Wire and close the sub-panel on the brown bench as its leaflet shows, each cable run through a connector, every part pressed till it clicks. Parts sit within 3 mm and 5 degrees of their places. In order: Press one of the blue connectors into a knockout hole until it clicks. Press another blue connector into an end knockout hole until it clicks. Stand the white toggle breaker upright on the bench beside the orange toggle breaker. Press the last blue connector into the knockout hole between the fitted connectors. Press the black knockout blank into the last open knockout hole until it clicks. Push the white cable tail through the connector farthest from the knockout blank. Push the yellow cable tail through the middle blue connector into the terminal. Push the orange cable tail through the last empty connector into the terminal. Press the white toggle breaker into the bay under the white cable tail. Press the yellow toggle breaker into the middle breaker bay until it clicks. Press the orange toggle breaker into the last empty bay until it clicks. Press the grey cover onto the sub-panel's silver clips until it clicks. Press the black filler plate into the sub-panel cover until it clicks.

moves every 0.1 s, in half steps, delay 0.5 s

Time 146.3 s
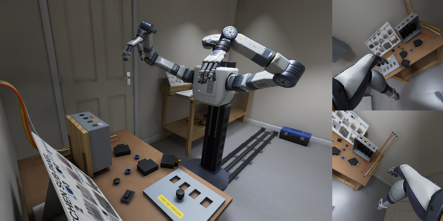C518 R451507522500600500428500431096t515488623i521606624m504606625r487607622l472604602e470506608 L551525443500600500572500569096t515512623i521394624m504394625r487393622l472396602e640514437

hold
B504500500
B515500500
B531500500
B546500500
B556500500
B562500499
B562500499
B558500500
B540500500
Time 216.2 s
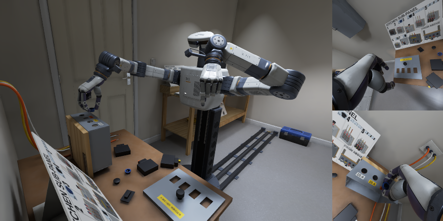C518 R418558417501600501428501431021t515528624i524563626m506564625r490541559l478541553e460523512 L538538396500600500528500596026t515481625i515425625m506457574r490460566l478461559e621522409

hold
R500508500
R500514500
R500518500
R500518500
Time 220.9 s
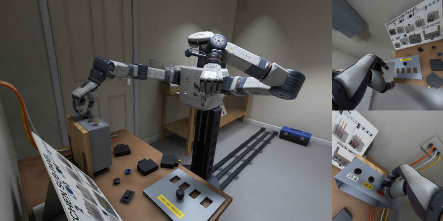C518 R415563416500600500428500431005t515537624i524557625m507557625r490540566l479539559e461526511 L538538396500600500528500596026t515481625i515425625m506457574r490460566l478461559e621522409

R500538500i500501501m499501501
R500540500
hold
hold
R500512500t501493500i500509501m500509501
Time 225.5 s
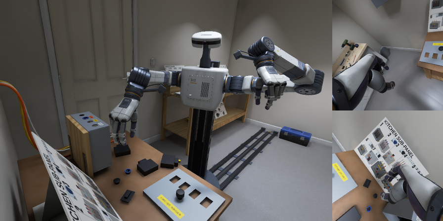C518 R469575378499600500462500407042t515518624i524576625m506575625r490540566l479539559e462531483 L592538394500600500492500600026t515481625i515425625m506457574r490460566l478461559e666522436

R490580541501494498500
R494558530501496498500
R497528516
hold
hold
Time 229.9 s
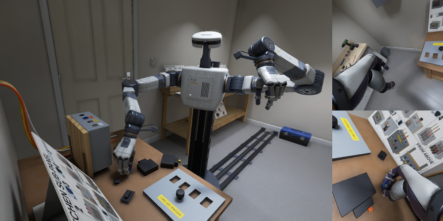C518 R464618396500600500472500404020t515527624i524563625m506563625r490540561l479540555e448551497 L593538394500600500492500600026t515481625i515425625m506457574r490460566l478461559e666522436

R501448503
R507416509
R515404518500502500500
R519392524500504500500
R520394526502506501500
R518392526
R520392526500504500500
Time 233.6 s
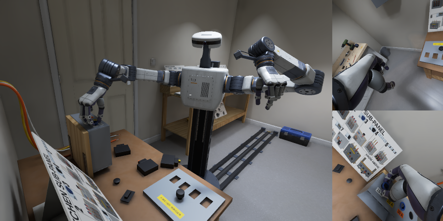C518 R432565398500600500448500414021t515527624i524563625m506563625r490541559l478541553e444528502 L593538394500600500492500600026t515481625i515425625m506457574r490460566l478461559e666522436

Rt500499500i500499500m500499500
Rt500498500i500502500m500502500
Rt500496500i500504500m500504500
Rt500496500i500505500m500505500
Rt500498500i500505500m500506500r500500501l500500501
hold
Rt500501500
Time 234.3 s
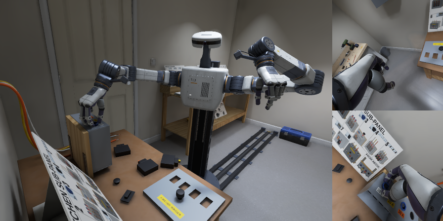C518 R432565398500600500448500414022t515526624i524563625m506563626r490541559l478541553e444528502 L593538394500600500492500600026t515481625i515425625m506457574r490460566l478461559e666522436

R500494500
R500484500
R500480500r500499502l500499501
Rr500500502l501499503
Rr500500502l501499504
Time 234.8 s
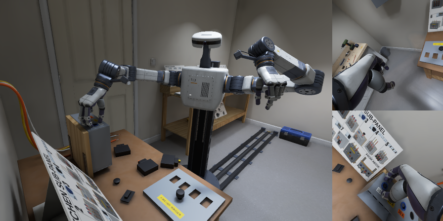C518 R432565398500600500448500414032t515523624i524570625m506570626r490541560l478541554e444528502 L593538394500600500492500600026t515481625i515425625m506457574r490460566l478461559e666522436

R500500500r500500502l501499503
Rr500500502l500500502
Rt500506500i500494500m500494500r500499503l500500502
Rt500512500i500488500m500487500l500500501
Rt500511500i500488500m500488500
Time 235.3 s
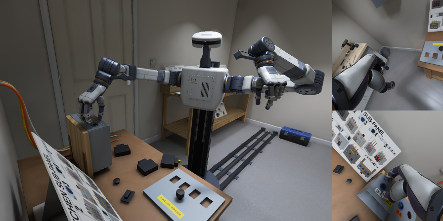C518 R432562398500600500448500414032t515523624i524570625m506571626r490541562l478540556e444527502 L593538394500600500492500600026t515481625i515425625m506457574r490460566l478461559e666522436

Rt500504499i499497499m500497499
Rt501517494i498491497m500492496r500501498l500500498
Rt500503499i499497499m500497499r500501500l501500500
Rt501514495i499491498m499491497r500500499l500500499
Rt503522489i498488495m499488494r500500497l501500497
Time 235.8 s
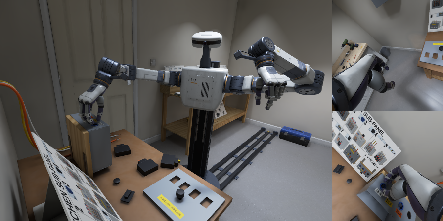C518 R432562398500600500448500414015t515531624i524562626m506562626r490540566l479539560e444527502 L593538394500600500492500600026t515481625i515425625m506457574r490460566l478461559e666522436

Rt499494503i501503502m500503502r500500501l500500501
Rt500493503i500503501m501504502r500500501l500500501
Rt499491504i500503501m500505503r500500502
Rr500500501l500500501
Rt500498501
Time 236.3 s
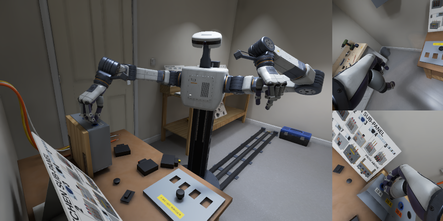C518 R432562398500600500448500414000t516546620i523553624m506551622r490540564l479539558e444527502 L593538394500600500492500600026t515481625i515425625m506457574r490460566l478461559e666522436

Rm500501500
hold
R500506500
R500512500
R500518500
R500522500
R500524500
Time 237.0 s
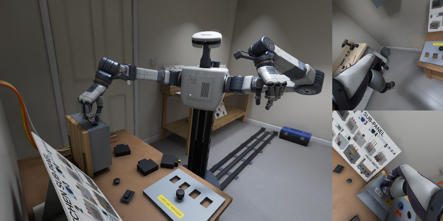C518 R432562398500600500448500414005t515537625i523556625m506557625r490540566l478539560e444527502 L593538394500600500492500600026t515481625i515425625m506457574r490460566l478461559e666522436

R500532500i501501501
R500536500
R500540500
R500540500i501502501m501500501
R500540500505500498500i501503501
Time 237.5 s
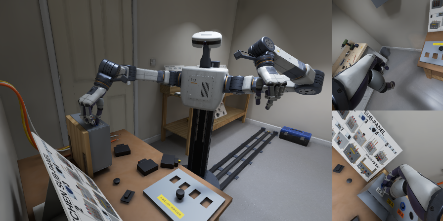C518 R432565398499600500448499414005t515536625i523556625m506557625r490540566l478539560e444528502 L593538394500600500492500600026t515481625i515425625m506457574r490460566l478461559e666522436

hold
Rt500501499m500501501
Ri501504501
R501528498t500489499i501517501m500514501
R500506500t500474499i501529500m500525500
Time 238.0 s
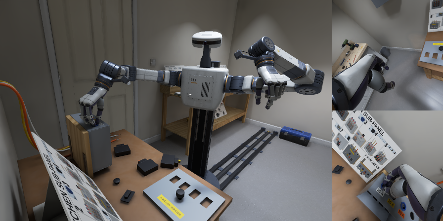C518 R432565398499600497448497415005t515536625i523555625m506556625r490540566l478539560e443528503 L593538395500600500492500600026t515481625i515425625m506457574r490460566l478461559e666522436

R506478508505502498500t501458498i500545498m500543499
R515446522499506496500t501464500i499548496m499548496
R534438548496510494500t500479500i499522499m500525499
R548462574492514493500i500503501m500505501
R554494587491516490500i500493503e459494581
R553512589491518490500m500496501
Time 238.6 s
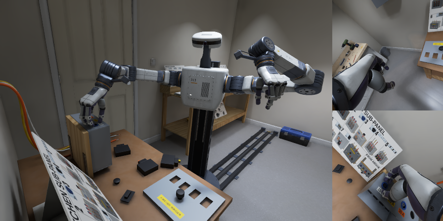C518 R433564399500600500448500415056t515511624i524584625m507582625r490540566l479539560e444528503 L593538394500600500492500600026t515481625i515425625m506457574r490460566l478461559e666522436

R551524588491518488500
R550534588489520488500
R542550585488524485500
R532568577486526485500
R516586563486524485500
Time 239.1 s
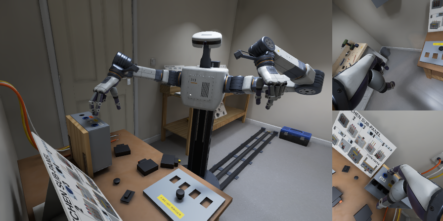C518 R444557416505600492438497422096t515491624i523603625m506604625r490540566l479539560e435524519 L593538394500600500492500600026t515481625i515425625m506457574r490460566l478461559e666522436

R501596545488522487500
R487602529489522488500
R481604519489522488500
R475602510489520490500
R470604506489518490500e501536515
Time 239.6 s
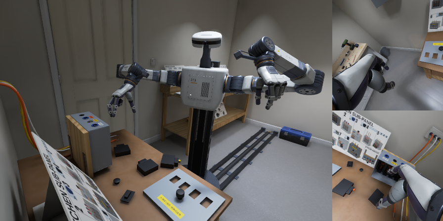C518 R454570435513597478423496436096t515490624i523603625m506603625r490540566l479539560e429532537 L593538394500600500492500600026t515481625i515425625m506457574r490460566l478461559e666522436

R473590503490514492500e501528509
R478572503494512494500
R487544502497508497500
R494516498
hold
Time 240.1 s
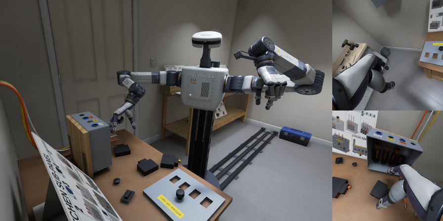C518 R449596439518592466413499451096t515490624i523603625m506603625r490540566l479539560e428543544 L593538394500600500492500600026t515481625i515425625m506457574r490460566l478461559e666521436

hold
hold
R501510496
R504522495
R505536493
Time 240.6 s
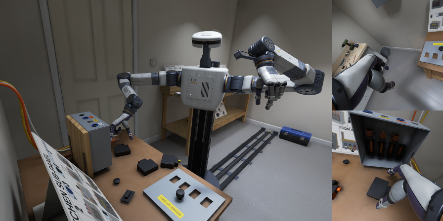C518 R446606439518591462410500457096t515490624i523603625m506603625r490540566l479539560e429546544 L593538394500600500492500600026t515481625i515425625m506457574r490460566l478461559e666522436

R505540491
R503540492
R502532494
R503524497
R501516498
hold
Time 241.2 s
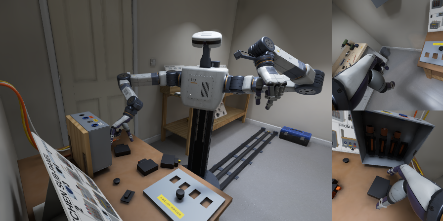C518 R447611438518591462410500457096t515490624i523603625m506603625r490540566l479539560e429549542 L593538394500600500492500600026t515481625i515425625m506457574r490460566l478461559e666522436

R500504500
hold
hold
hold
Rt500507500i500496500m500494500
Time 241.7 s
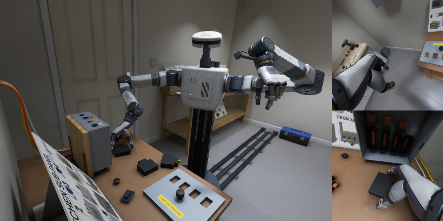C518 R447618437518591462410500457096t515490624i523603625m506603625r490540566l479539560e430551540 L593538394500600500492500600026t515481625i515425625m506457574r490460566l478461559e666522436

hold
Rt500506500i500496499m500494500
Rt500506500i501496499m500494500
Rt500507500i501495500m500494500
Rt500506500i500493500m500494500
Rt500506500i500493500m500495500
Rt500501500i500494500m500499500
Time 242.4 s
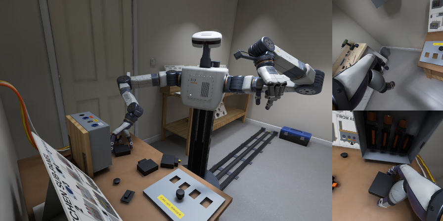C518 R447618437518591462410500457086t515497624i523599625m506598625r490540566l479539560e430551540 L593538394500600500492500600026t515481625i515425625m506457574r490460566l478461559e666522436

Rt500506500i500498500m500498500
Rt500514500i499495501m500495500r500500498l500500498
Rt501522500i499491501m500491500r500500497l501500497
Rt501523499i499489500m500489499
Ri499488500m500488499r500500497l501501497
Rr500500497
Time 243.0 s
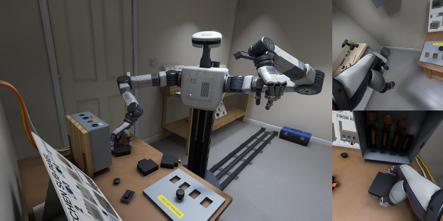C518 R447618437518591462410500457072t515503624i524590625m506591625r490540566l478539560e430551540 L593538394500600500492500600026t515481625i515425625m506457574r490460566l478461559e666522436

Rl500500498
Rr500500497l500500498
hold
R500498500498502499500r500501497l500501498
R500482500496506492500
R500464500495510483500
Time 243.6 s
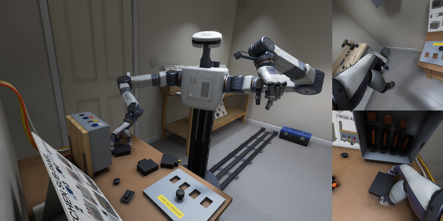C518 R447618437518591462410500457070t515505624i524590625m506590625r490540560l479540554e430551540 L593538394500600500492500600026t515481625i515425625m506457574r490460566l478461559e666522436

R501458503491518471500r499501499l500501499
R503462503489524460500
R503468503487528453500
R501470503488530451500r500501499l500501499
R503472503488530451500e497488527
R503472503488528451500
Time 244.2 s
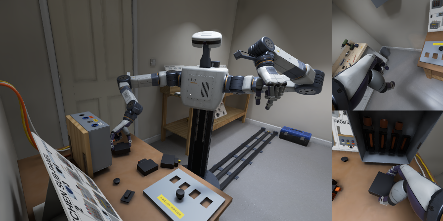C518 R447612437525587458407509463070t515505624i523590625m506590625r490541557l478541552e429550542 L593538394500600500492500600026t515481625i515425625m506457574r490460566l478461559e666522436

R508472503488528451500
R509476503488530449500
R514480503490532450500
R518484502492532451500
R523486502493530453500
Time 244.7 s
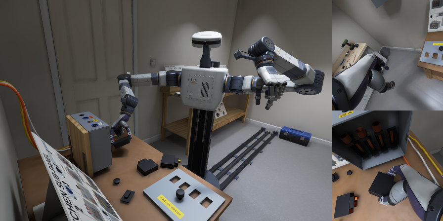C518 R449604437544566440412544484070t515505624i523590625m506590625r490542556l478542551e428548549 L593538394500600500492500600026t515481625i515425625m506457574r490460566l478461559e666522436

R525488502494530451500
R527490503496530452500
R529492502498530451500
R534496501500530451500
R538498501498530451500
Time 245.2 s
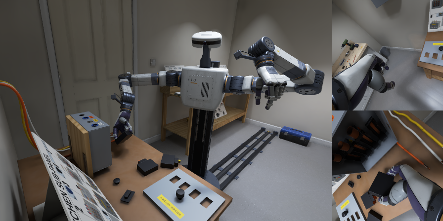C518 R453599437549542423434575499070t515506624i523590625m506590625r490543556l478542551e429548553 L593538394500600500492500600026t515481625i515425625m506457574r490460566l478461559e666522436

R540502501500530451500
R540500501501530449500
R538502501503530450500e501508496
R538506501505530451500e500504494
R536506500505530451500e502510494
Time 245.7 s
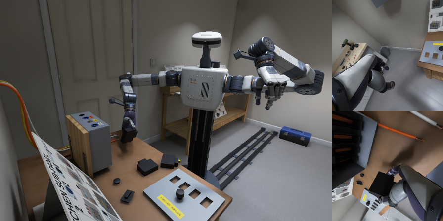C518 R461596437538519409477597511070t515506624i523590625m506590625r490543556l478542551e429550556 L593538394500600500492500600026t515481625i515425625m506457574r490460566l478461559e666522436

R534506499505530451500
R530508500505528451500
R526508499505528449500
R523510500507528450500
R522510499507528450500
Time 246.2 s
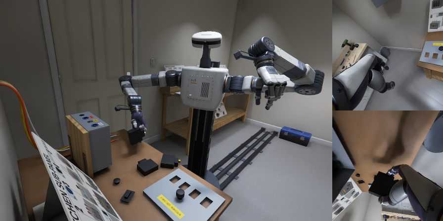C518 R469596437517509402523596513070t515506624i523590625m506590625r490543556l478542551e429553555 L593538394500600500492500600026t515481625i515425625m506457574r490460566l478461559e666522436

R519514500507528450500
R515514501507526450500
R513514500509526450500
R511516500509526450500
R511516500509526450500e508526503
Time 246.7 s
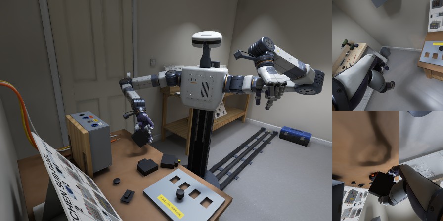C518 R475599436496512401565576506070t515506624i523590625m506590625r490543556l478542551e430558555 L593538394500600500492500600026t515481625i515425625m506457574r490460566l478461559e666522436

R507516498509526450500e509528505
R507516498510528448500e513534507
R507518498509526450500e518542510
R506522500509522457500e519544511
R504526499506518464500e518540510
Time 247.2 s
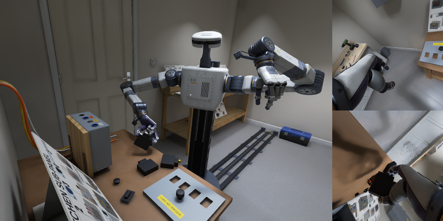C518 R478603436482523404590544494070t516505624i523590625m506590625r490543556l478542551e432563555 L593538394500600500492500600026t515481625i515425625m506457574r490460566l478461559e666522436

R503522499503512480500e513528507
R500516500e508514503
R500506500e502504501
R502502501e500502500
hold
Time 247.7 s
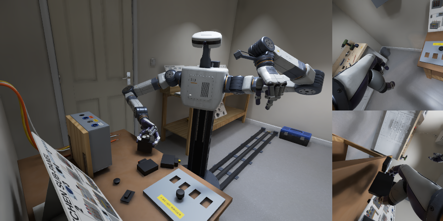C518 R479609436475541412597503474070t516505624i524590625m506590625r490543556l478542551e436574558 L593538394500600500492500600026t515481625i515425625m506457574r490460566l478461559e666522436

hold
R500500500
hold
hold
hold
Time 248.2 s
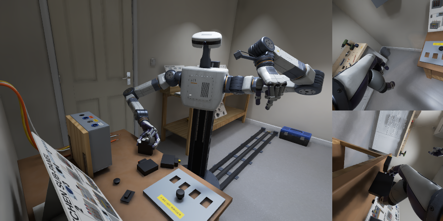C518 R479611436474542413596500472070t516505624i524590625m506590625r490543556l478542551e437576558 L593538394500600500492500600026t515481625i515425625m506457574r490460566l478461559e666522436

R500502500
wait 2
Rt500511500i500494501m500494500
Rt501500500i501500500m500499500
Rt500498500i500502500m500502500
Rt500496500i500504500m500504500
Rt500490500i500510500m500510500r500499502l500499501
Rt500490500i500508500r500497503l501498505
Rt500494500i500504500m500504500r500498506l500499503
Rt500499500r500499504l501498505
Ri500499500r500500503l500500503
Rr500500502
R501492503r500500502l500500502
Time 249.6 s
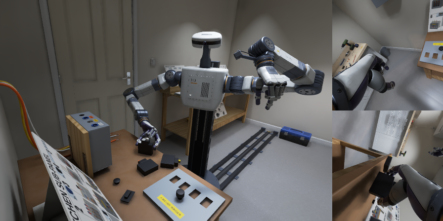C518 R479612436474542413596500472090t515494624i524600625m506600625r490541558l478541553e437576558 L593538394500600500492500600026t515481625i515425625m506457574r490460566l478461559e666522436

R502480505r500500502
R502466507r500500502
R501454509r500500502
R501452509l501500501
R502462507
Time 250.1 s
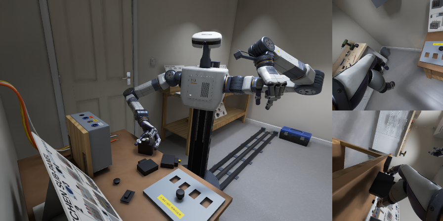C518 R479611436474542413596500472091t515494624i524600625m506600625r490540563l478540558e437576558 L593538394500600500492500600026t515481625i515425625m506457574r490460566l478461559e666522436

R503476503l501499501
hold
hold
hold
R501484504
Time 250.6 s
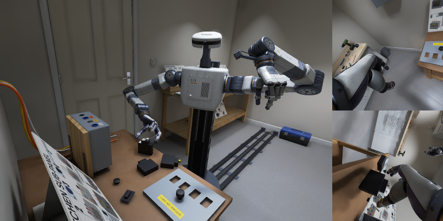C518 R480602438474542413596500472091t515494624i524600625m506600625r490540566l479540559e436573560 L593538394500600500492500600026t515481625i515425625m506457574r490460566l478461559e666522436

R501464509
R503442516
R506432519e488462511
R507426522
R507426522
R507442517
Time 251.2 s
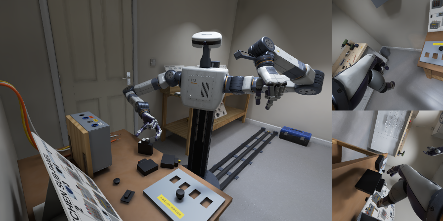C518 R480598439474542413596500472091t515494624i524600625m506600625r490540566l479539560e435571561 L593538394500600500492500600026t515481625i515425625m506457574r490460566l478461559e666522436

R504458512
R501478504
hold
hold
hold
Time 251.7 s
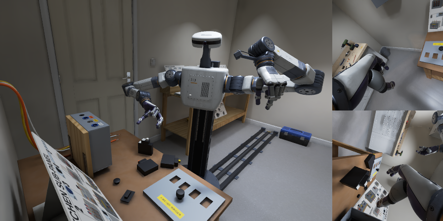C518 R482581444474542413596500472091t515494624i524600625m506600625r490540566l479539560e432563564 L593538394500600500492500600026t515481625i515425625m506457574r490460566l478461559e666522436

hold
B500500505
B500500519
B500499538
B500499552
B500500557
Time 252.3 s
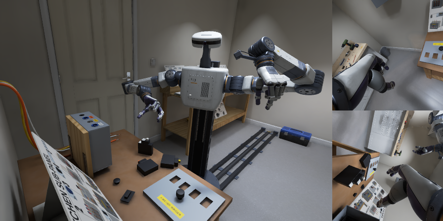C518 R482577445474542413596500472091t515494624i524600625m506600625r490540566l479539560e432561564 L593538394500600500492500600026t515481625i515425625m506457574r490460566l478461559e666522436

B500501549
B500500534
hold
hold
hold
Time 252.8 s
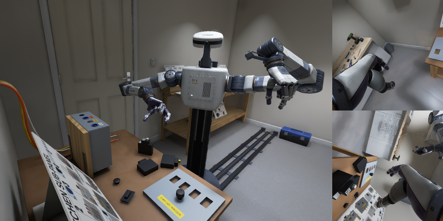C518 R495577434486542410599500485091t515494624i524600625m506600625r490540566l479539560e430561545 L612538398500600500479500598026t515481625i515425625m506457574r490460566l478461559e679522449

hold
hold
hold
hold
hold
